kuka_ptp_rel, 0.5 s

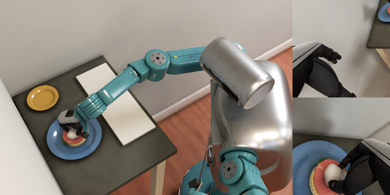R joints 113 -14 -95 39 -114 78 -110, 690 58 46, 1 0 -100, 97 -23 1, 14, tips 15 24 124, 16 62 125, 7 43 68. L joints 56 112 3 109 113 -89 18, 377 442 268, 0 0 -100, -100 0 0, 96, tips 15 12 123, 21 -106 124, 4 -106 125. Torso joints 171. Base. Camera 358 676 1156, 5 -58 -81, -100 -9 0

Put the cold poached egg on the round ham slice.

R: GRIP(52.1)
R: SET_thumb({thumb_x -0.4, thumb_y -26.2, thumb_z 0.2})
R: SET_index({index_x -0.8, index_y 34.9, index_z -0.1})
R: SET_middle({middle_x -0.1, middle_y -1.1, middle_z 4.9})
